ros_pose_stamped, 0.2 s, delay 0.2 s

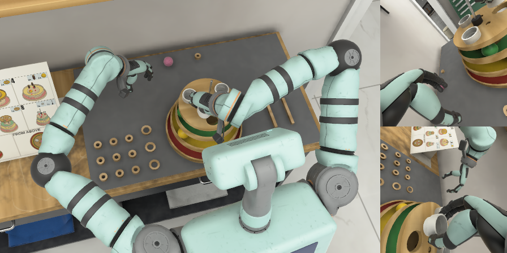R 437 -28 239, 18 -26 -95, 84 55 1, 38, tips 13 14 105, 20 64 106, 5 64 105. L 611 107 184, 0 -1 -100, -39 92 -1, 53, tips 13 -6 105, 20 -72 106, 5 -71 105. Base. Camera -42 256 1226, 40 -20 -89, -36 -93 5
right_pose: {position: {x: 0.4366, y: -0.0283, z: 0.2394}, orientation: {x: 0.471, y: 0.868, z: -0.071, w: 0.141}}
right_gripper: {position: 0.0377}
right_thumb: {thumb_x: 0.0129, thumb_y: 0.0141, thumb_z: 0.1045}
right_index: {index_x: 0.0198, index_y: 0.0643, index_z: 0.1055}
right_middle: {middle_x: 0.0054, middle_y: 0.0643, middle_z: 0.1055}
left_pose: {position: {x: 0.6109, y: 0.1068, z: 0.1843}, orientation: {x: 0.200, y: -0.980, z: 0.003, w: 0.001}}
left_gripper: {position: 0.0526}
left_thumb: {thumb_x: 0.0129, thumb_y: -0.0064, thumb_z: 0.1047}
left_index: {index_x: 0.0204, index_y: -0.0718, index_z: 0.1055}
left_middle: {middle_x: 0.0054, middle_y: -0.0715, middle_z: 0.1055}
base: {forward: 0.0000, left: 0.0000, turn_left: 0.000}

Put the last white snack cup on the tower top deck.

right_pose: {position: {x: 0.4234, y: -0.0491, z: 0.2208}, orientation: {x: 0.477, y: 0.865, z: -0.080, w: 0.136}}
right_gripper: {position: 0.0227}
right_thumb: {thumb_x: 0.0119, thumb_y: 0.0221, thumb_z: 0.1036}
right_index: {index_x: 0.0192, index_y: 0.0600, index_z: 0.1052}
right_middle: {middle_x: 0.0054, middle_y: 0.0602, middle_z: 0.1047}
left_pose: {position: {x: 0.6113, y: 0.1064, z: 0.1842}, orientation: {x: 0.200, y: -0.980, z: 0.002, w: 0.001}}
left_gripper: {position: 0.0527}
left_thumb: {thumb_x: 0.0128, thumb_y: -0.0067, thumb_z: 0.1047}
left_index: {index_x: 0.0204, index_y: -0.0720, index_z: 0.1055}
left_middle: {middle_x: 0.0054, middle_y: -0.0708, middle_z: 0.1055}
